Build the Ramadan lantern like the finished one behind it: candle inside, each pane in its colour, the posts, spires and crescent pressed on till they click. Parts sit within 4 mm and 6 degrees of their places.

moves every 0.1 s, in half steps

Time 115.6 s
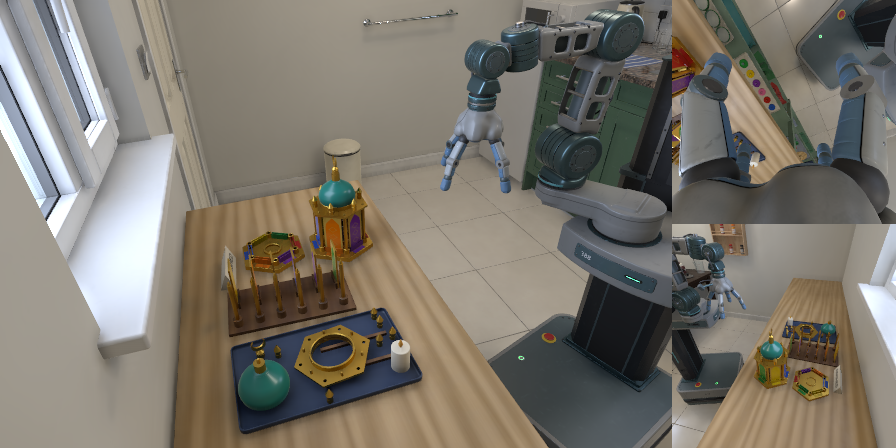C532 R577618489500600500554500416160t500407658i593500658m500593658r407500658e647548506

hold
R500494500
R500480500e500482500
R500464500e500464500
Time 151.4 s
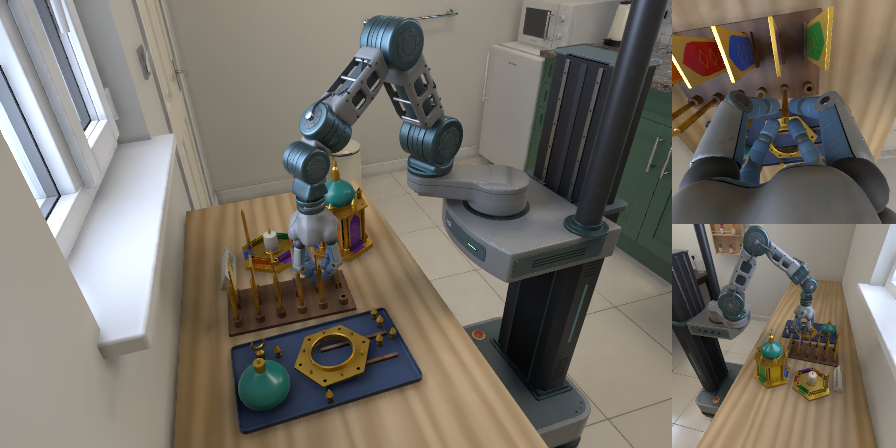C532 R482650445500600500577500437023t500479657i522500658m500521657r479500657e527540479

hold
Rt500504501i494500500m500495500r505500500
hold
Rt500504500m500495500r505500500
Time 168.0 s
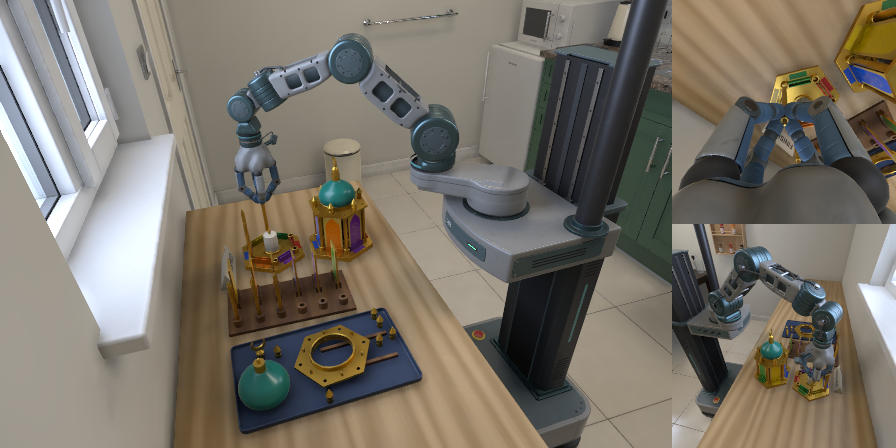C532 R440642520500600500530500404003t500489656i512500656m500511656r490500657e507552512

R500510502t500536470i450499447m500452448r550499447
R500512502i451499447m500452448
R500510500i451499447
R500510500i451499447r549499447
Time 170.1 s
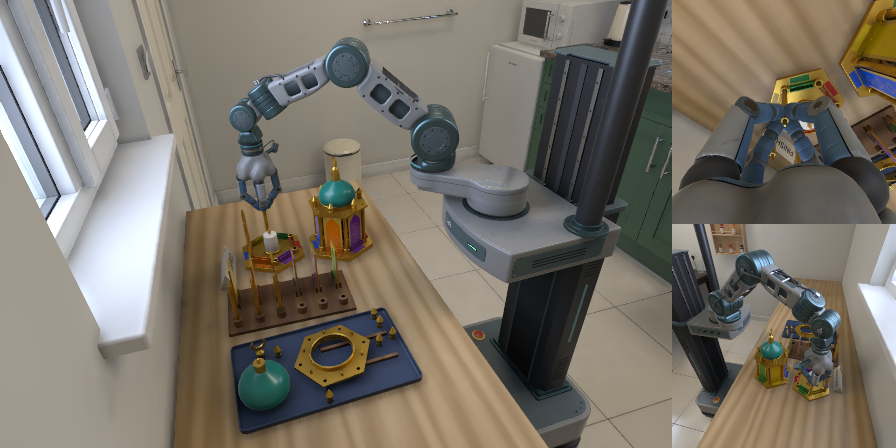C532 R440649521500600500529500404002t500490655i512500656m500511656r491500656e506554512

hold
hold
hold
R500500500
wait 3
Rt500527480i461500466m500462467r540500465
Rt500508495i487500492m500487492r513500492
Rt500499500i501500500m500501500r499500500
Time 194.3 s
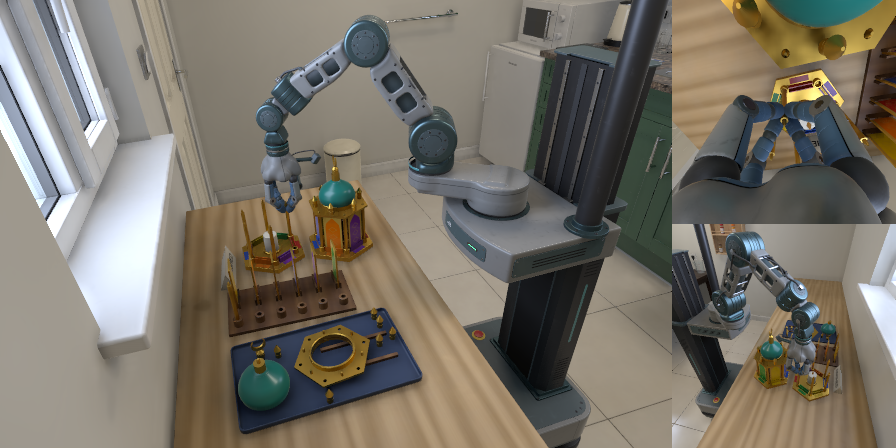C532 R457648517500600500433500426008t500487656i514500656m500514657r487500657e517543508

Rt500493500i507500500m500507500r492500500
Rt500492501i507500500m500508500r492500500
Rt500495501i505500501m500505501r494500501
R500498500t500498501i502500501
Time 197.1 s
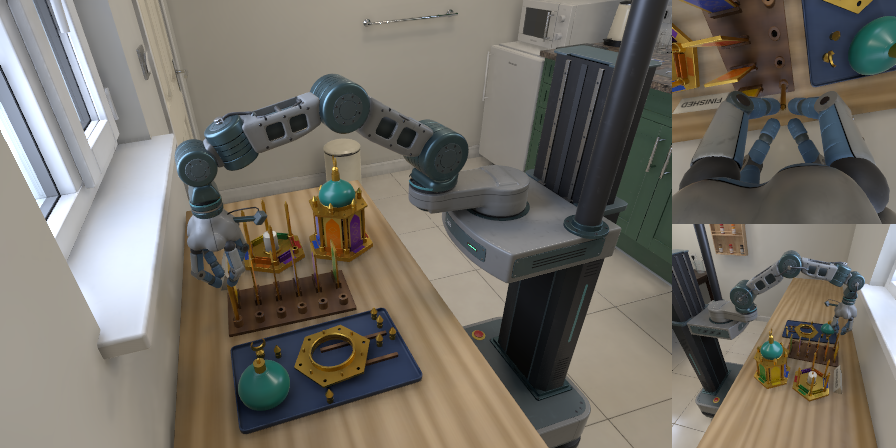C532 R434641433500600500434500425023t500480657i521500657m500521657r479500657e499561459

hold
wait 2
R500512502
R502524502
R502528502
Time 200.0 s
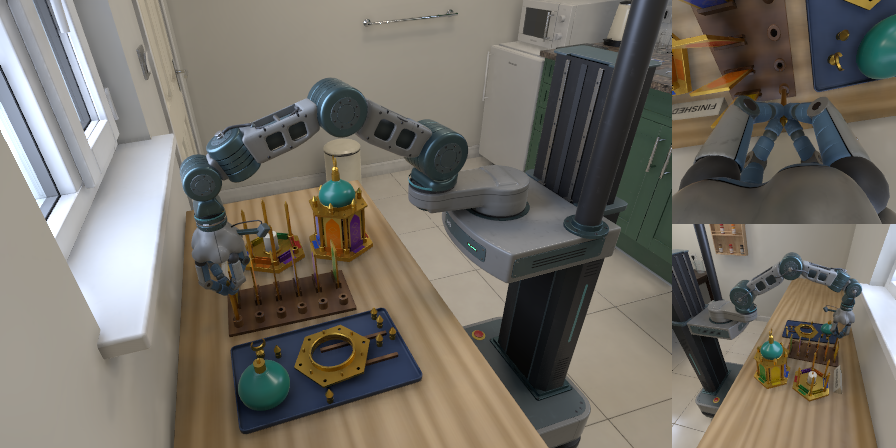C532 R434648434500600500434500425003t500488656i511500657m500511657r489500657e498563459

R500462500
R500454500
R500434500
R502416502500502500500
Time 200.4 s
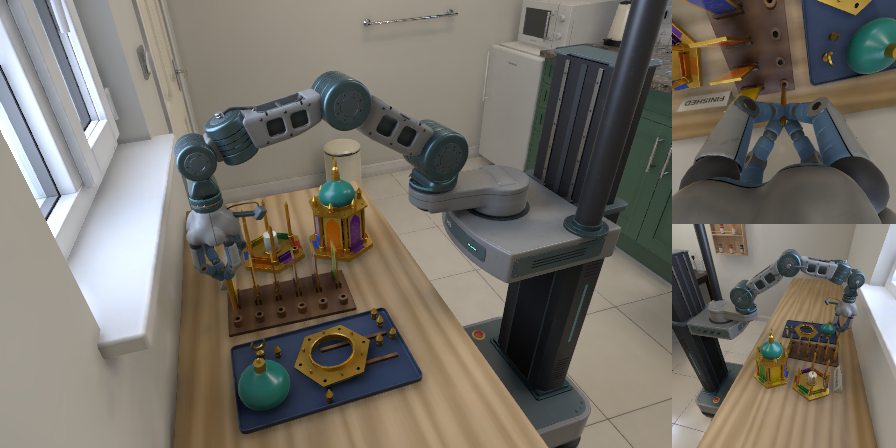C532 R434636434500600500434500425003t500488656i511500657m500511657r489500657e500560460

R506404514500512500500
R513408528500522498500
R521428546500530498500
R525450558500534500500
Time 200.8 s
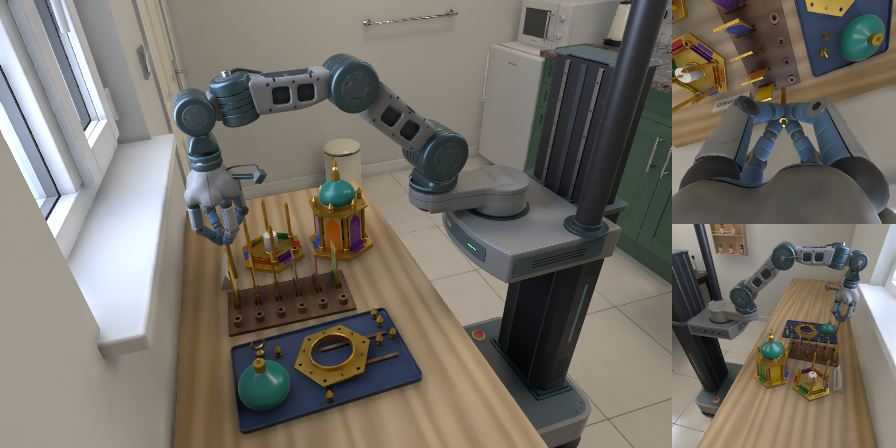C532 R437619441500600500422500438003t500488656i511500657m500511657r489500657e504553463

R527468565500536500500
R529480563500536498500
R527490561500538498500
R525496558500538500500
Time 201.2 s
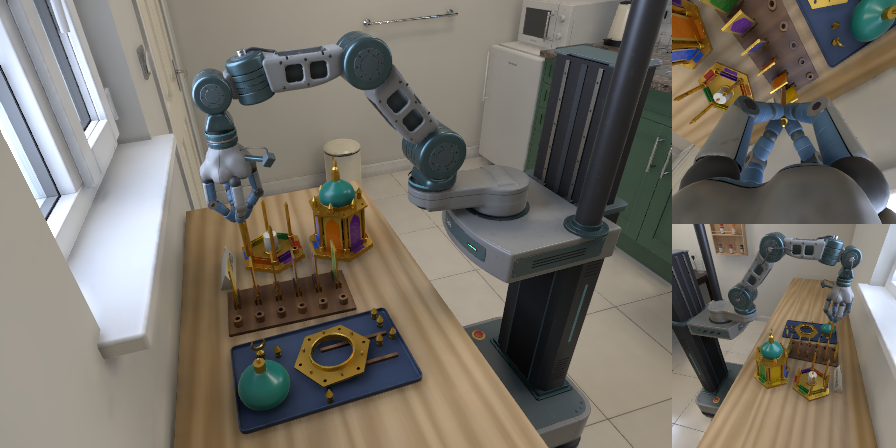C532 R443615454500600500408500462003t500488656i511500657m500511657r489500657e512545471

R525502558500536500500
R525508556500536500500
R525512554500536498500
R525514554500536498500e521486532
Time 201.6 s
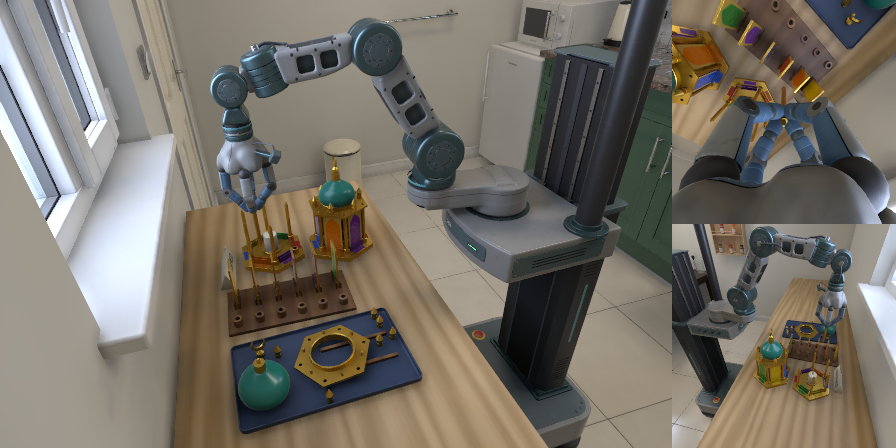C532 R448617466500600500401500488003t500488656i511500657m500511657r489500657e517540478

R523516554500538500500
R523518554500538500500
R525520554500536500500
R525522554500536500500t500516491
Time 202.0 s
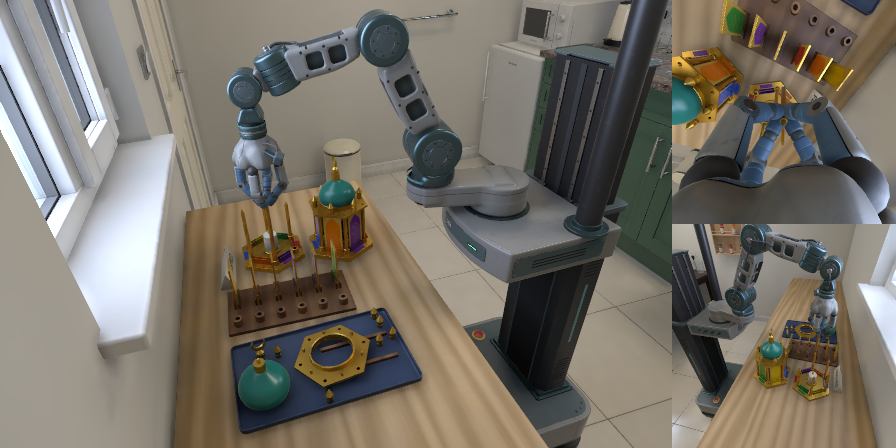C532 R453621478499600500401500515003t500488656i511500657m500511657r489500657e522538484

R525522558500536500500
R527526563500536498500
R531534567500536498500
R531544569500536500500
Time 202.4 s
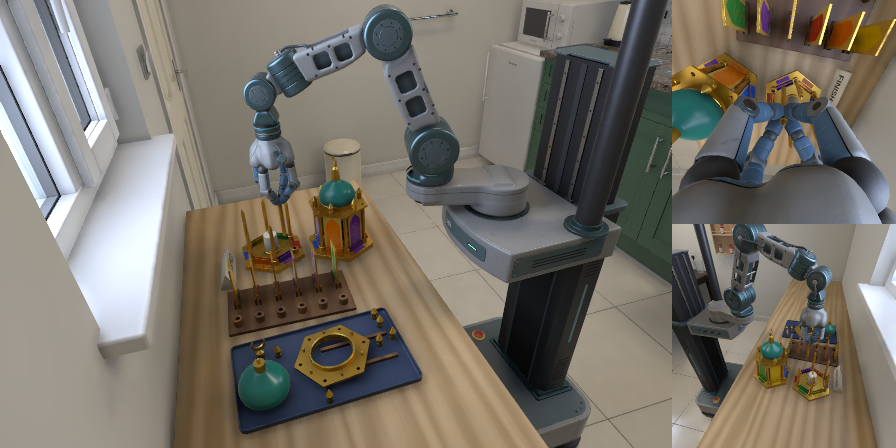C532 R459628492500600499409500541003t500488656i511500657m500511657r489500657e525536489

R525556558502528500500
R519564542502516500500
R510554522500508500500
R504538508
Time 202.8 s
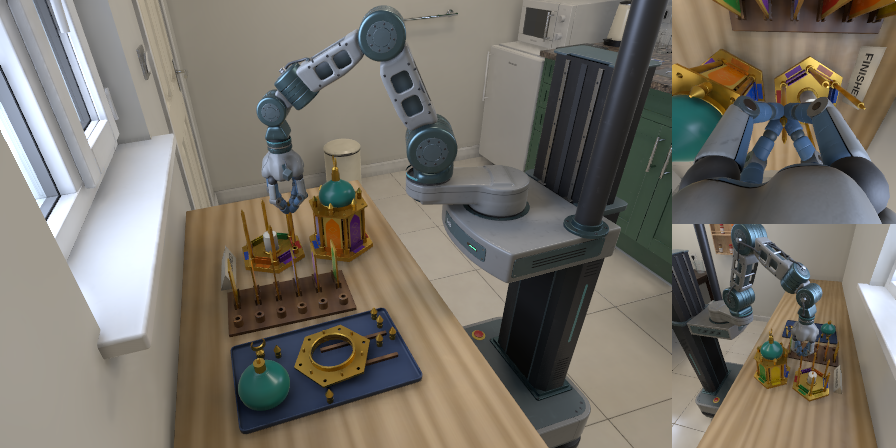C532 R462640500500600500414500552003t500488656i511500657m500511657r489500657e524537493

R500522502
R500512500
R500504500
hold
hold
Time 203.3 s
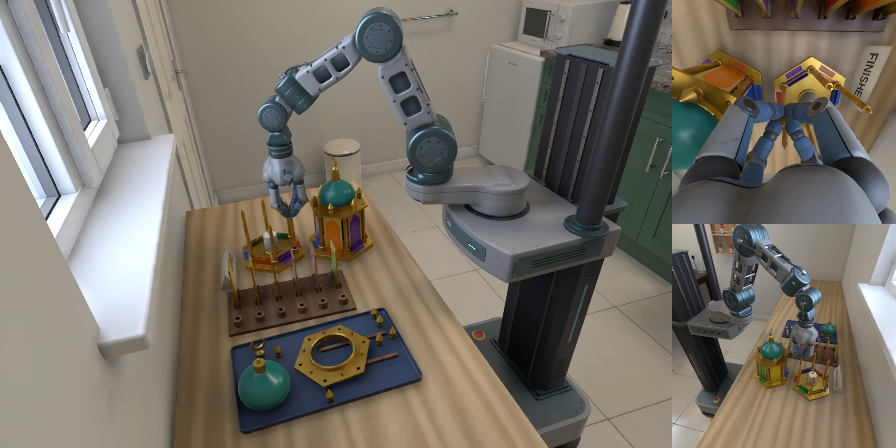C532 R462642500500600500414500552003t500488656i511500657m500511657r489500657e522538493

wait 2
R500500500t500525482i461499466m500461466r540499465
R500504502t500534473i451500449m500452449r549500448
R500508504t500534472i451500447m500451447r550500446
R500510504
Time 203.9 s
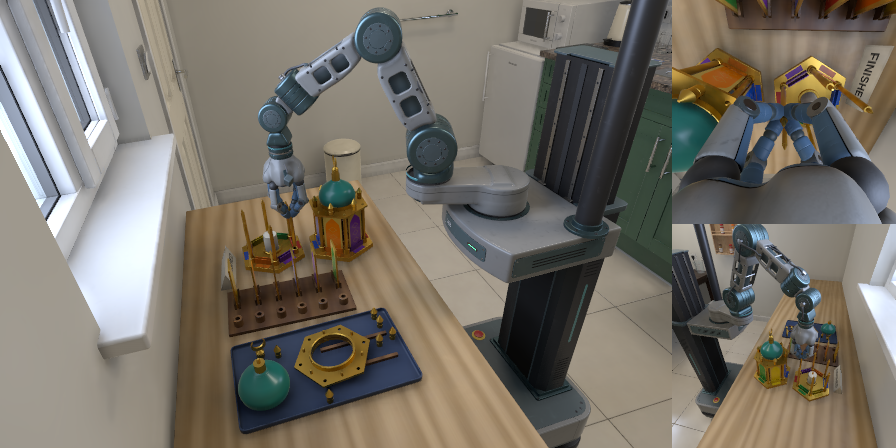C532 R462643500500600500414500552002t500489655i510500656m500510656r489500656e522538493

R500510502i451500447
R500510500
R500512498
R502512498
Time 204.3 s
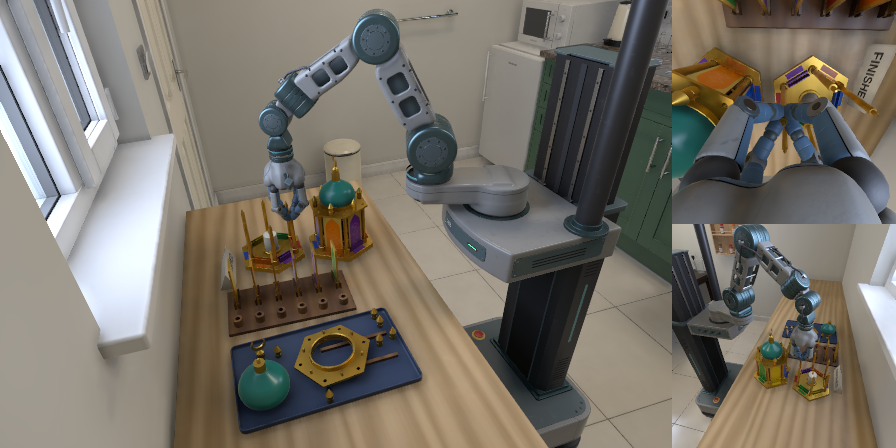C532 R462645500500600500414500552002t500489655i510500656m500510656r489500656e520539494

R502510498
R502510498
R500510496
R500510498
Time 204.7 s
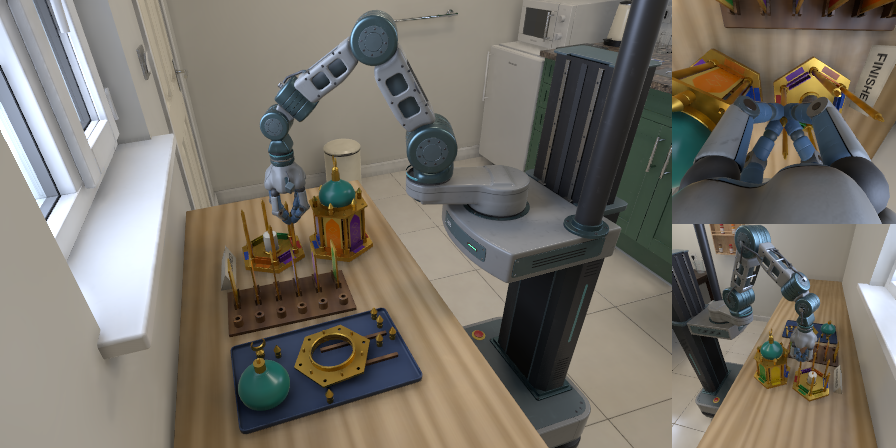C532 R462648500500600500414500552002t500489655i510500656m500510656r489500656e519539493

R500508500
R502506500
R502510500
R502512500
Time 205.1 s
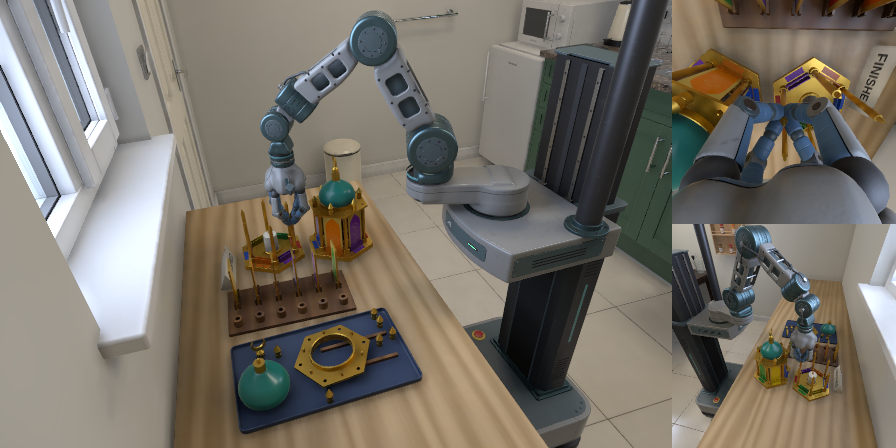C532 R462649500499600500414499552002t500489655i510500656m500510656r489500656e519539493

R502516500
R500516500
R500518500t500534471
R498502500500500500500
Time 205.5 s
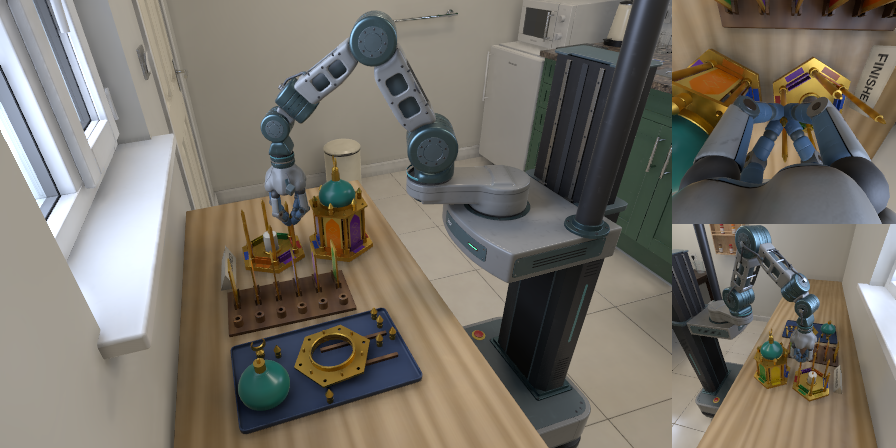C532 R462649500499600500414499552002t500489655i510500656m500510656r489500656e519539493

hold
R500502500
hold
hold
hold
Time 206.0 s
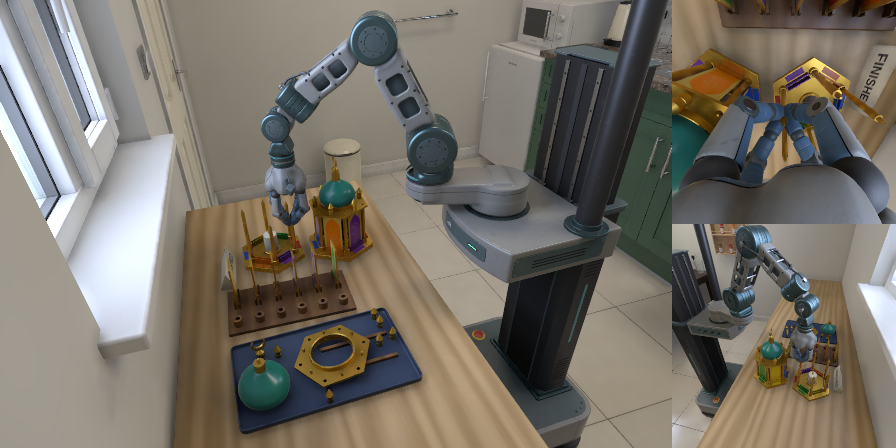C532 R462649500499600500414499552002t500489655i510500656m500510656r489500656e519539493

R500502500500500498500t500533473i452500450m500453450r548500450
Rt500517489i472500480m500472480r528500480
Rt500499500i501500500m500501500r499500500
Rt500498500i502500500m500502500r498500500
Rt500496500i504500500m500504500r496500500
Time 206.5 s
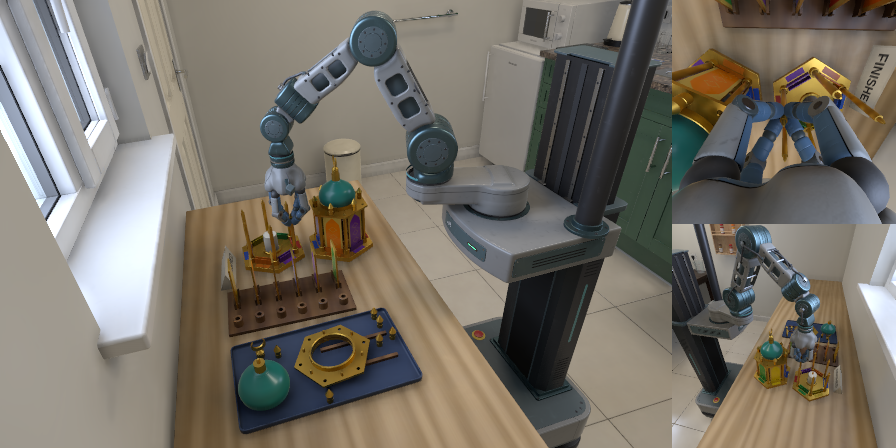C532 R462649500500600500414500552007t500487656i513500657m500513657r487500657e519539493

Rt500493500i508500500m500507500r493500500
Rt500491501i509500500m500509500r492500500
Rt500495502i506500501m500507501
Rr497500501
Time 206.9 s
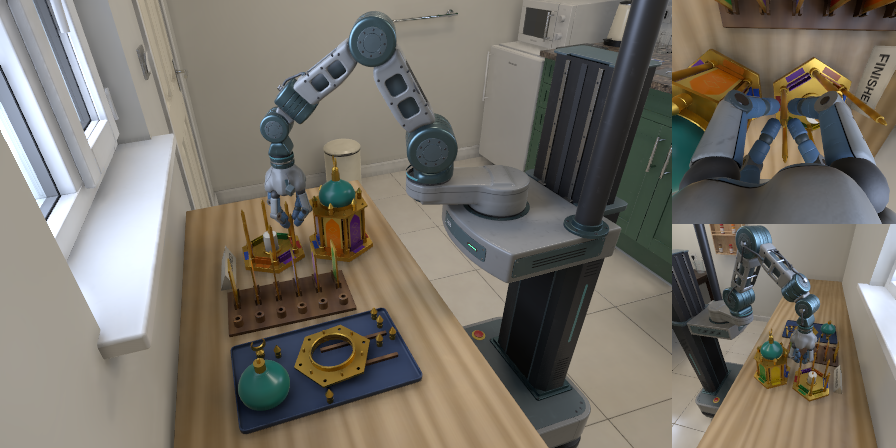C532 R462649500500600500414500552023t500479657i521500657m500521657r479500657e519540493

R500482500m500501501
R500456500t500498500i502500500m500502500r498500500
R506442494500492500500t500495500i505500500m500504500r496500500
R514446484500482500500
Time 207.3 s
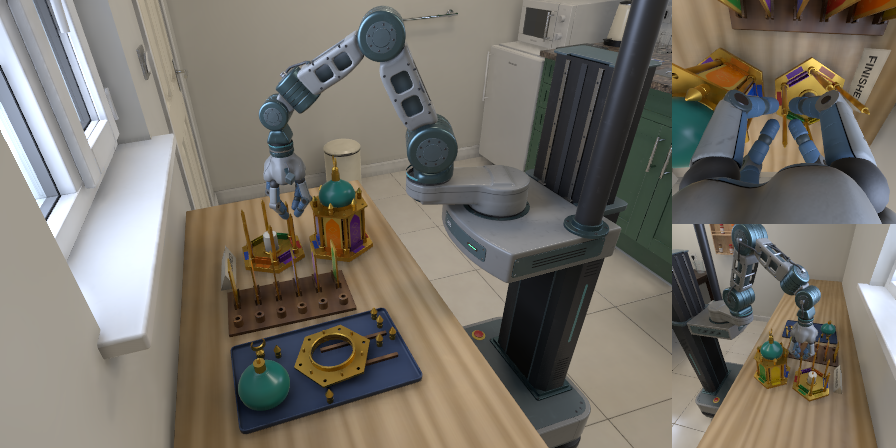C532 R463640499500600500412499548028t500476657i523500657m500523657r477500657e523537493

R523464470500468500500i503500500
R533484461500454498500
R535496459500446498500
R533500461500442500500
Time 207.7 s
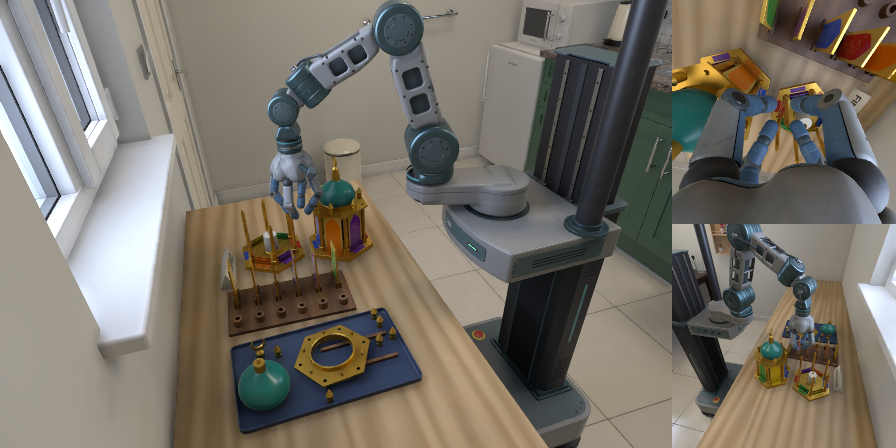C532 R469637491500600500401500516032t500474657i525500657m500525657r475500658e531534490

R531500465500442500500
R529498467500444498500
R529498467498444498500
R529500467498442500500
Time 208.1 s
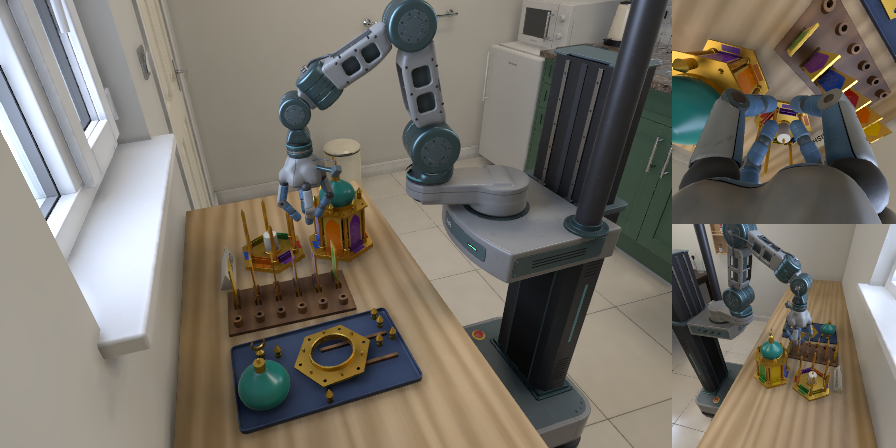C532 R476636483500600500404500473032t500474657i525500657m500525657r475500658e536533489

R529500467500442500500
R529500465500444500500
R531500463500444498500
R533500463500442498500
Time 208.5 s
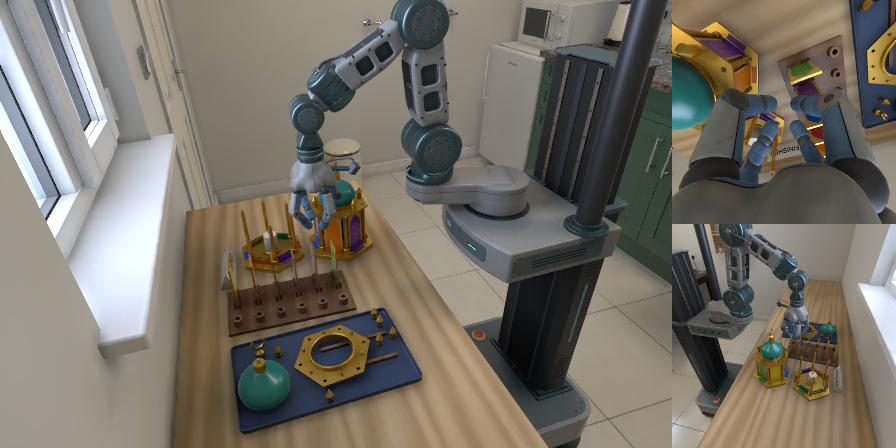C532 R482636476500600500424500436032t500474657i525500657m500525657r475500658e541532488

R537508459500446500500
R539516453500450500500
R533524461500464500500
R518528478
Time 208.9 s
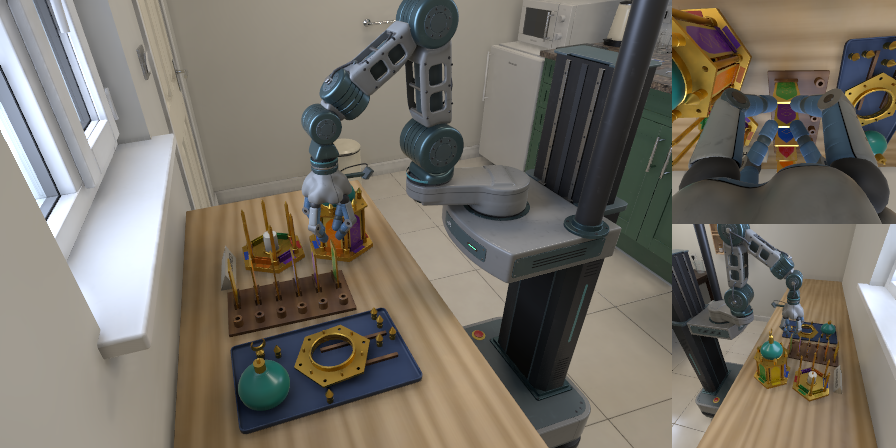C532 R490640468500600500447500415032t500474657i525500657m500525657r475500658e545532487

R508526492
R502518498
hold
R500502500
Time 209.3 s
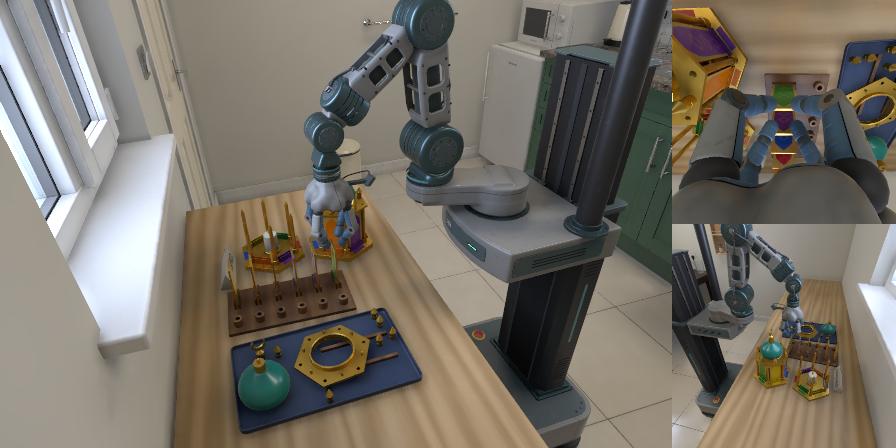C532 R490643467500600500447500415032t500474657i525500657m500525657r475500658e542532486

hold
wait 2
R498514502
R498528500
R498532500
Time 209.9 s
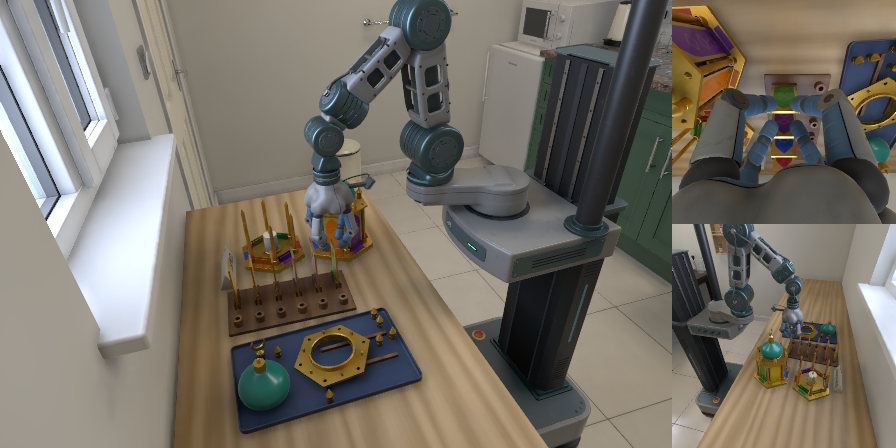C532 R490646467500600500447500415032t500474657i525500657m500525657r475500658e540532485

R500528500
R502516502
hold
R500500500
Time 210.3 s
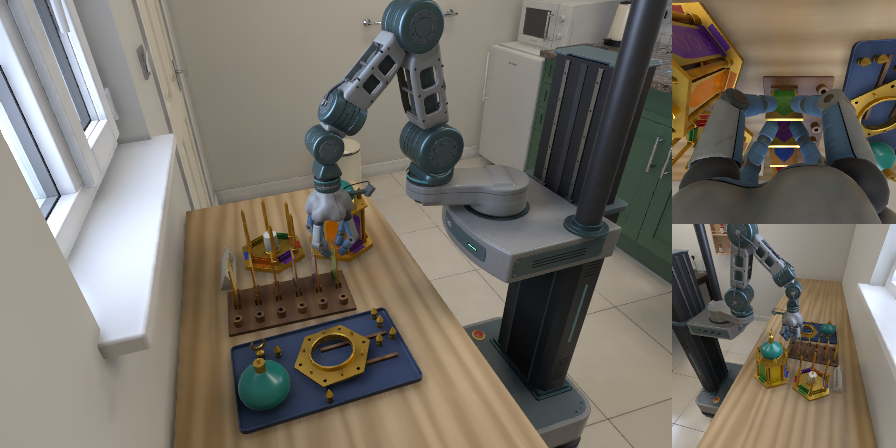C532 R490650467500600500447500415032t500474657i525500657m500525657r475500658e537533484

Rt500506500i494500500m500494500r506500500
Rt500512500i488500500m500488500r512500500
Rt500512500
Rt500504498i494500497m500494497r507500497
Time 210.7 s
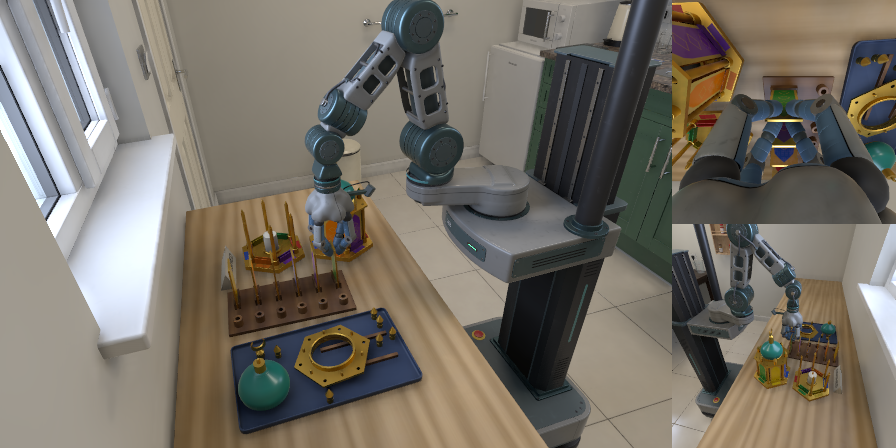C532 R490650467500600500447500415012t500485658i515500658m500515658r484500658e537533484

Rt500503500i496500500m500496500r504500500
Rt500505497i492500496m500492496r508500496
Rt500511495i484500492m500484492r516500492
Rt500515491i477500486m500477486r523500486
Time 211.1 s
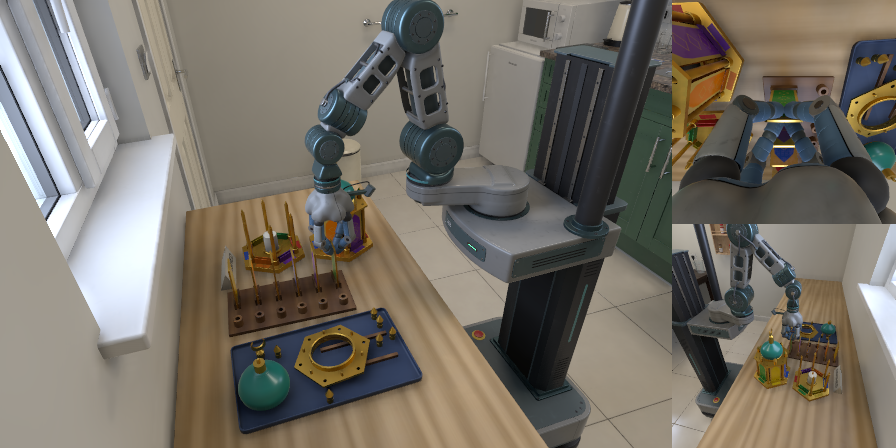C532 R490650467500600500447500415007t500487656i513500656m500513656r487500656e537533484

Rt500514492m500479487r521500487
hold
hold
R500488500
R500476502
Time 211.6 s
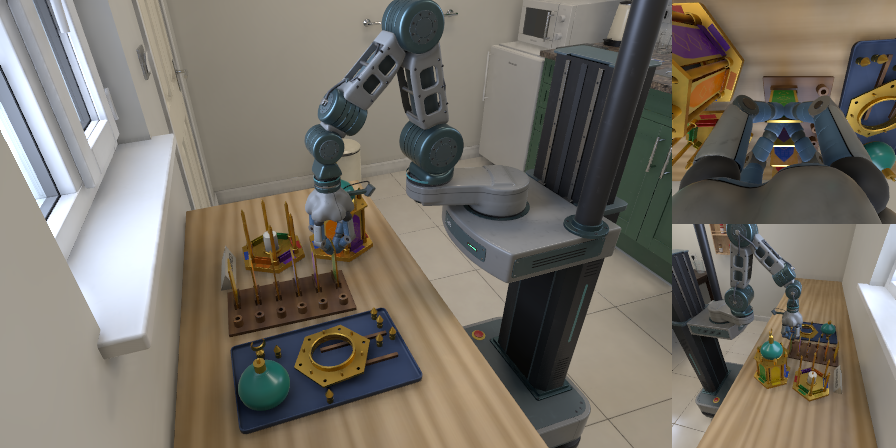C532 R490649467500600500447500415006t500488656i512500656m500512656r488500656e538533484

R496466506
R488460514500496500500
R473448527500488500500
R463436539500480498500
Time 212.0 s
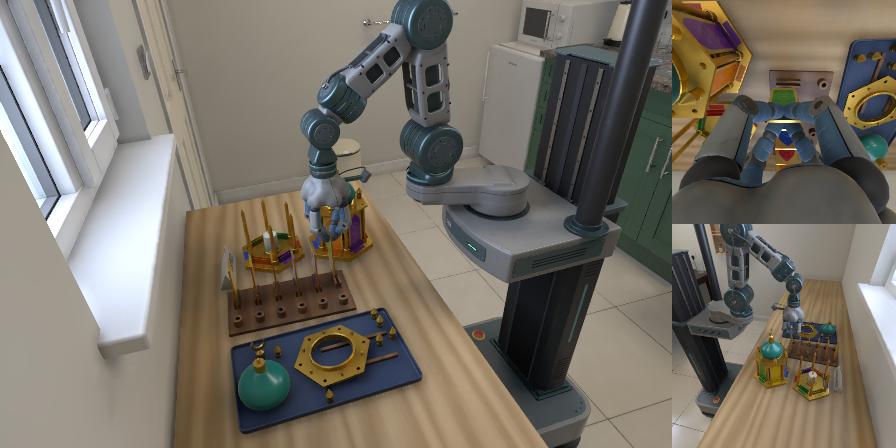C532 R487641470499600500450500413006t500488656i512500656m500512656r488500656e543532487

R455432549500472498500
R453434553500466500500
R455438551500464500500
R457442549500464500500
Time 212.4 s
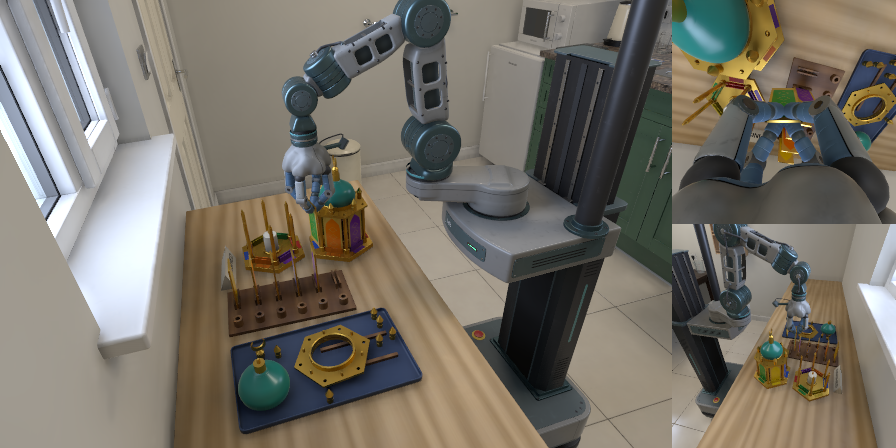C532 R478626481500600500472500404006t500488656i512500656m500512656r488500656e543532493

R457446545500462500500
R459448545502462500500
R459452545502464500500
R457456547500464500500
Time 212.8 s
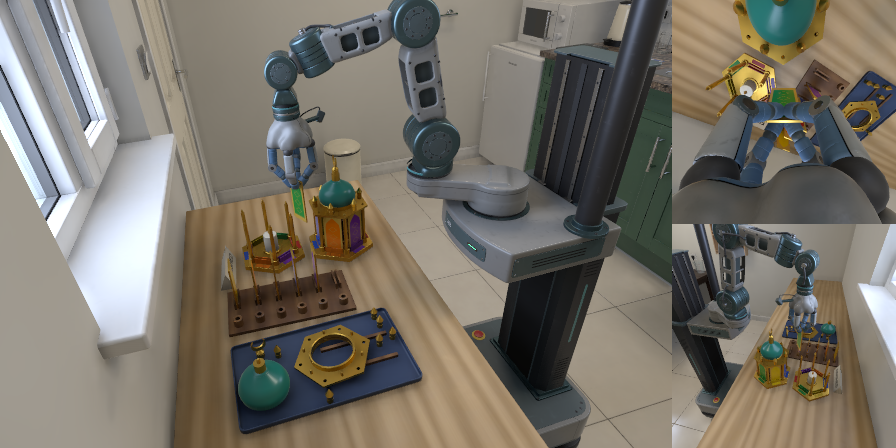C532 R469615490500600500499500400006t500488656i512500656m500512656r488500656e538533497

R453464551500464500500
R451474555500464502500
R447492559500464502500
R445510561500464500500
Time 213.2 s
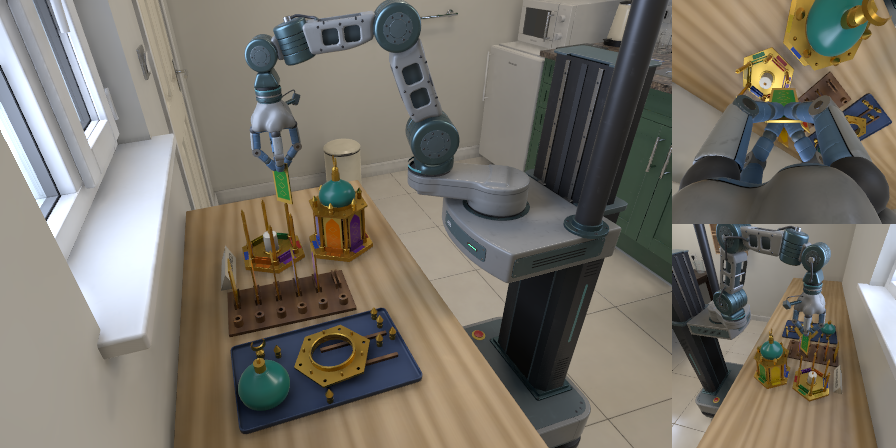C532 R458609502500600500526500403006t500488656i512500656m500512656r488500656e530536502

R449540563500464500500
R457564557500466502500
R471584547502474502500
R483594534502484502500
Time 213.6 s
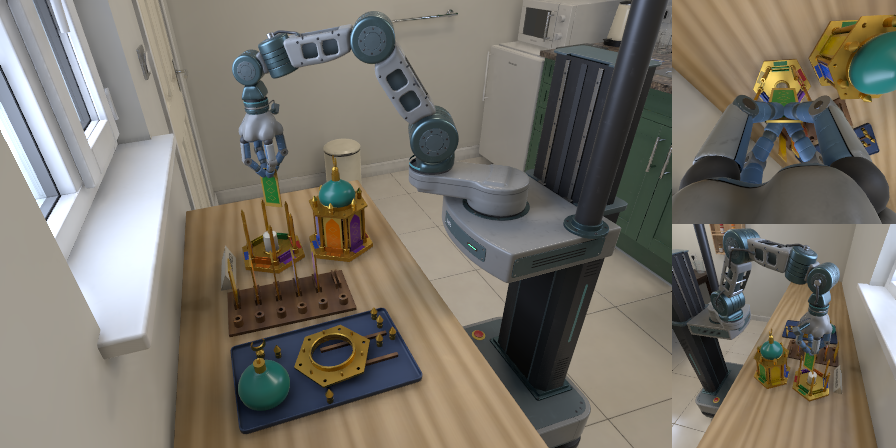C532 R449621514501600500548499412006t500488656i512500656m500512656r488500656e519542508

R496594522t500512493i480499487r520499487
R502584514500498502500
R504562510
R504540504
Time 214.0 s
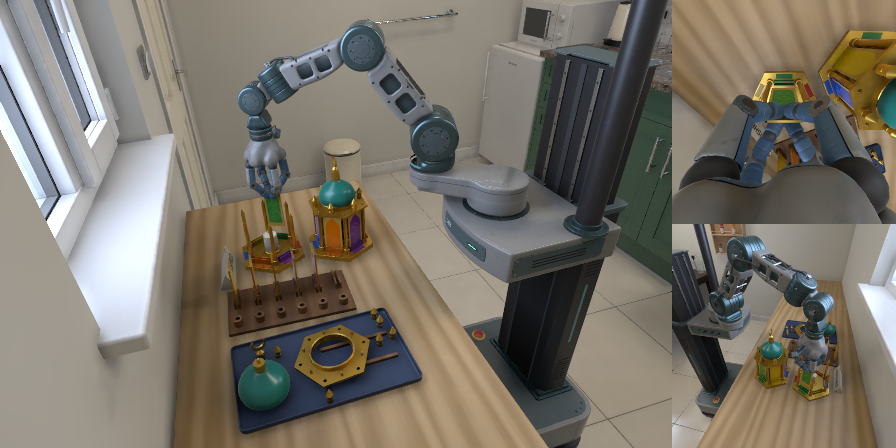C532 R448639518501600500551499414006t500488655i512500656m500512656r488500656e514546510

R502522502
R502512502
hold
hold
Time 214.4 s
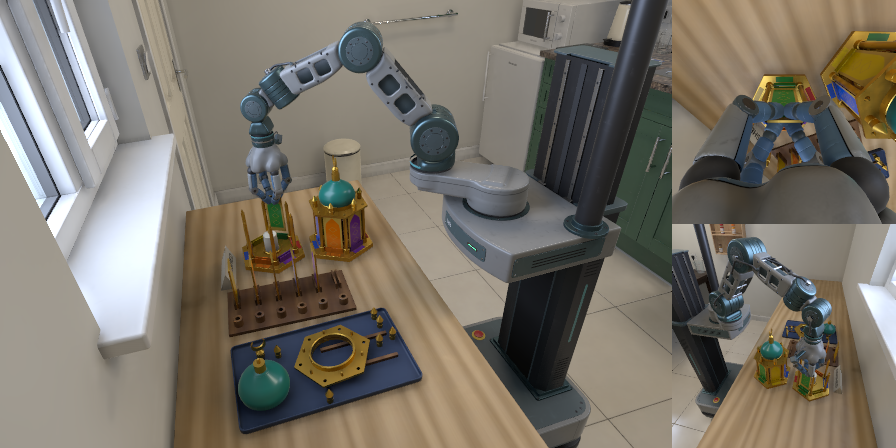C532 R448642519500600500551500414006t500488655i512500656m500512656r488500656e513546511

hold
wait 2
R502502498
R502504496
R502506496
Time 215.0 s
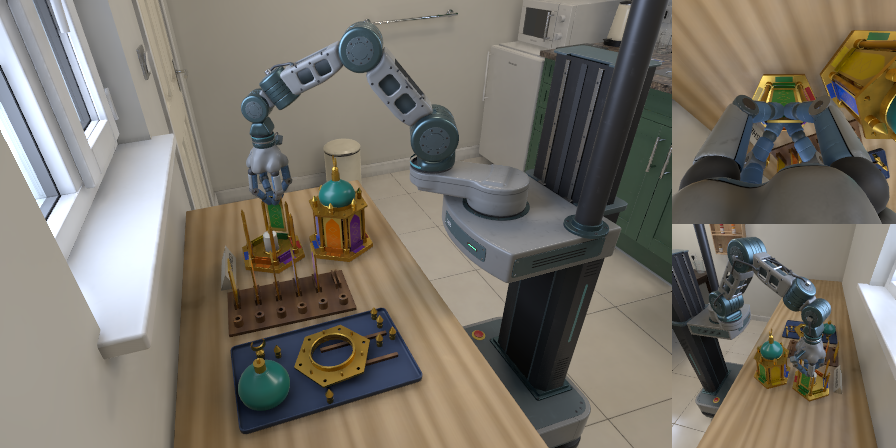C532 R449643518500600500551500414006t500488655i512500656m500512656r488500656e513546510

R502510498
R502512500
R500510500
R500510500
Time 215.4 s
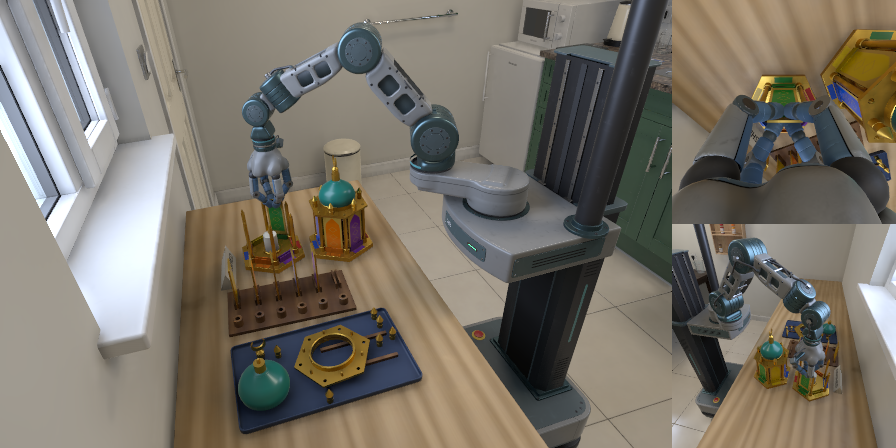C532 R449645518500600500551500414006t500488655i512500656m500512656r488500656e513547510

R500512500
R500512502
R500510502t500512494i480499487r520499487
R500510502i480499487r520499487
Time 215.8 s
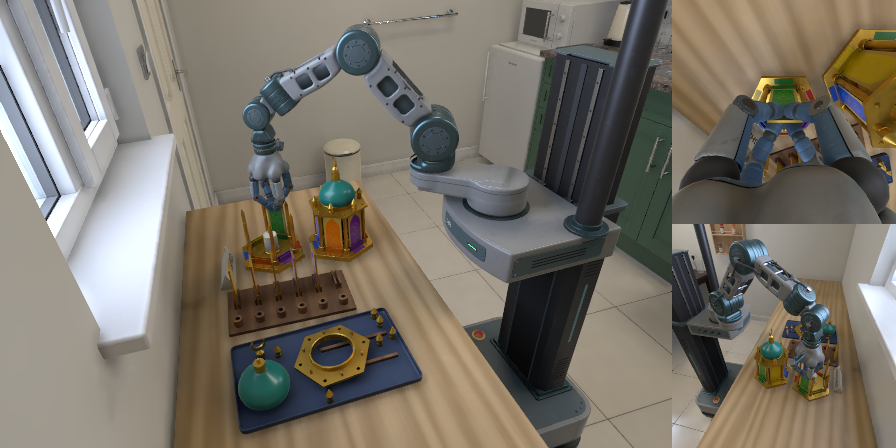C532 R449648518500600500551500414006t500488656i512500656m500512656r488500656e512548511

R502512500i480499487m500479487r520499487
R502510500i480499487r520499487
R500508500i480499487r520499487
R498506500i480499487r520499487
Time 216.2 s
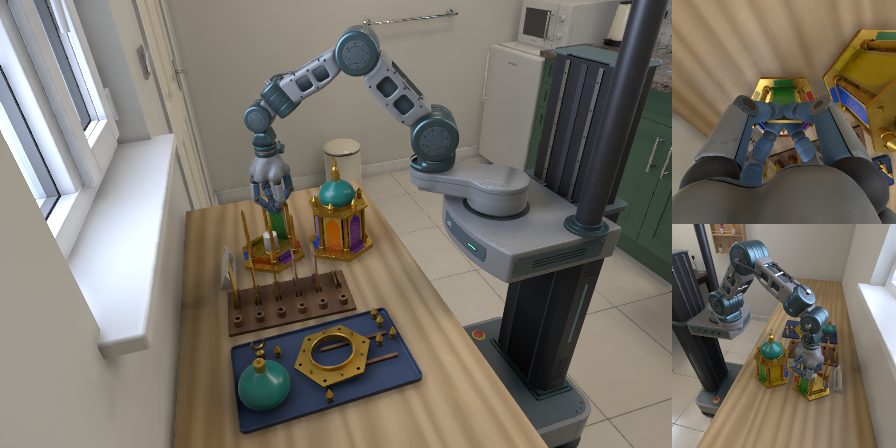C532 R449649518500600500551500414005t500488656i512500656m500512656r488500656e511548511

R500500500i480499488r520499488
Ri480499488r520499488
Ri480499488r520499488
Ri480499487r520499487
Ri480498487r520498487
Ri480498487r520498487
Rt500510495i483499490m500482490r517499490
Rt500504498i493499496m500492496r507499496
Rt500499500i501500500m500501500r499500500
Rt500497500i503500500m500503500r497500500
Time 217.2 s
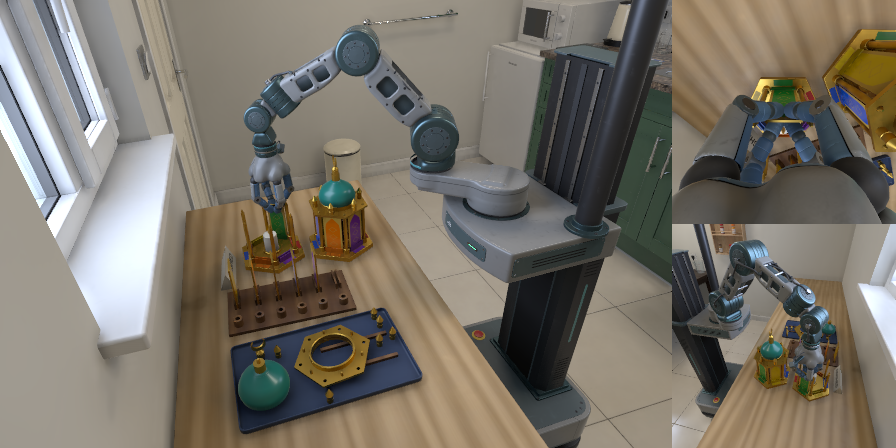C532 R449649518500600500551500414008t500486656i514500656m500513656r487500656e511548511

Rt500495500i504500500m500505500r496500500
Rt500489500i511500500m500511500r489500500
Rt500488501i512500501m500512501r487500501
Rt500492501i509500501m500508501r491500501
